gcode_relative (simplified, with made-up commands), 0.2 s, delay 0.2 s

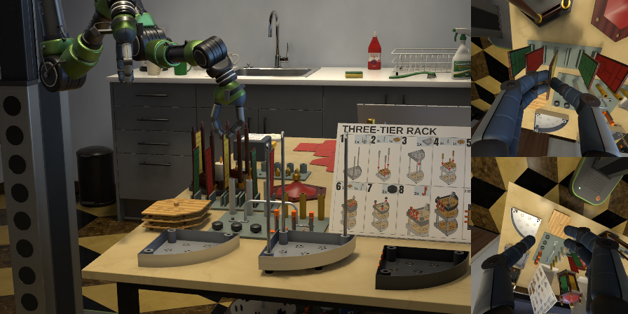R 402 -400 416, 0 0 -100, -49 87 0, 45, tips 0 -31 145, 12 31 147, -12 31 147. L 558 -95 219, -14 -1 -99, 99 6 -14, 0, tips 0 8 144, 12 -7 146, -12 -7 146. Base. Camera 1209 -2120 639, -29 93 -22, 96 29 -2

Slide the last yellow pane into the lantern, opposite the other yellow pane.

T1 G91 G1 X0.0 Y0.0 Z0.0 A0.0 B0.0 C0.0 S45.1
T2 G91 G1 X10.3 Y39.6 Z2.6 A0.1 B0.0 C-1.0 S0.0
